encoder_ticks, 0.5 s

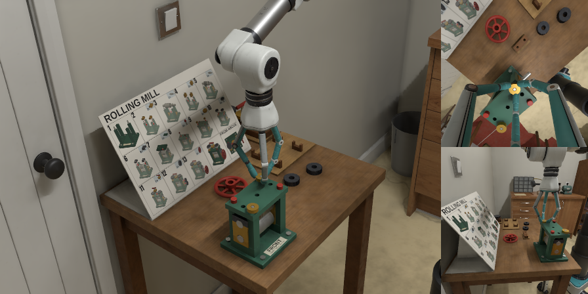R joints 92 24 -113 91 -88 68 75, 489 -17 158, 0 0 -100, -99 14 0, 19, tips 0 -15 197, 15 4 198, -13 11 198. Torso joints 533. Base. Camera 198 1083 972, 28 -79 -54, -95 -30 -6
3097,2316,762,3081,1043,2823,2898,19,0,-15,197,15,4,198,-13,11,198,533,0,0,2048

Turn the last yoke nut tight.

3095,2312,766,3076,1045,2827,3210,4,0,0,192,-18,5,187,6,-13,187,533,0,0,2048
